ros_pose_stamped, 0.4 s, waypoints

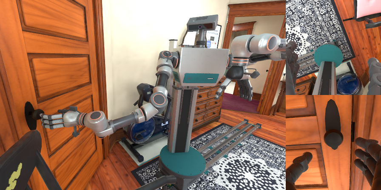R 416 -890 914, -28 -96 1, 96 -28 0, 79, tips 0 -49 144, 23 48 146, 0 48 146, -23 48 146. L 483 -33 1029, 0 0 -100, 0 -100 0, 126, tips 0 76 145, 23 -74 147, 0 -74 147, -23 -74 147. Base. Camera 1051 -526 1206, -95 11 -29, 10 99 3
right_pose: {position: {x: 0.4162, y: -0.8898, z: 0.9140}, orientation: {x: 0.563, y: 0.424, z: -0.568, w: 0.425}}
right_gripper: {position: 0.0793}
right_thumb: {thumb_x: 0.0000, thumb_y: -0.0492, thumb_z: 0.1444}
right_index: {index_x: 0.0230, index_y: 0.0478, index_z: 0.1465}
right_middle: {middle_x: 0.0000, middle_y: 0.0478, middle_z: 0.1465}
right_ring: {ring_x: -0.0230, ring_y: 0.0478, ring_z: 0.1465}
left_pose: {position: {x: 0.4835, y: -0.0332, z: 1.0289}, orientation: {x: 1.000, y: 0.001, z: 0.000, w: 0.001}}
left_gripper: {position: 0.1261}
left_thumb: {thumb_x: 0.0000, thumb_y: 0.0758, thumb_z: 0.1449}
left_index: {index_x: 0.0230, index_y: -0.0741, index_z: 0.1465}
left_middle: {middle_x: 0.0000, middle_y: -0.0741, middle_z: 0.1465}
left_ring: {ring_x: -0.0230, ring_y: -0.0741, ring_z: 0.1465}
base: {forward: 0.0000, left: 0.0000, turn_left: 0.000}

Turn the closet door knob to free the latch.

right_pose: {position: {x: 0.4004, y: -0.9566, z: 0.9120}, orientation: {x: 0.563, y: 0.428, z: -0.562, w: 0.428}}
right_gripper: {position: 0.0670}
right_thumb: {thumb_x: 0.0000, thumb_y: -0.0439, thumb_z: 0.1444}
right_index: {index_x: 0.0230, index_y: 0.0383, index_z: 0.1465}
right_middle: {middle_x: 0.0000, middle_y: 0.0383, middle_z: 0.1465}
right_ring: {ring_x: -0.0230, ring_y: 0.0383, ring_z: 0.1465}
left_pose: {position: {x: 0.4833, y: -0.0338, z: 1.0291}, orientation: {x: 1.000, y: 0.001, z: 0.000, w: 0.000}}
base: {forward: 0.0000, left: 0.0001, turn_left: 0.000}
